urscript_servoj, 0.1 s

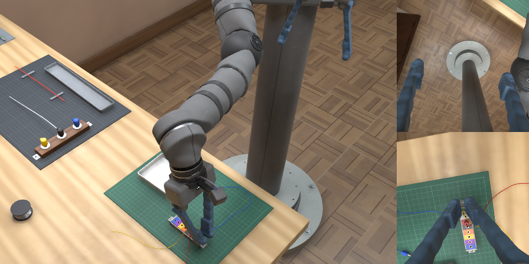R joints 60 -16 46 56 112 113 69, 721 -234 38, 21 20 -96, 76 -65 3, 6. L joints 105 17 -82 105 -114 121 -152, 416 -12 313, 0 0 -100, -35 -94 0, 124. Camera 1276 -225 879, -72 -3 -70, -5 100 1
servoj([1.0391, -0.2790, 0.7991, 0.9827, 1.9570, 1.9669, 1.2123]) # right
rq_move(243) # right
servoj([1.8269, 0.2912, -1.4350, 1.8280, -1.9978, 2.1072, -2.6517]) # left
rq_move(0) # left

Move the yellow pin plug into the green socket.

servoj([1.0346, -0.2758, 0.8024, 0.9751, 1.9607, 1.9533, 1.2186]) # right
rq_move(255) # right
servoj([1.8269, 0.2905, -1.4353, 1.8270, -1.9978, 2.1072, -2.6520]) # left
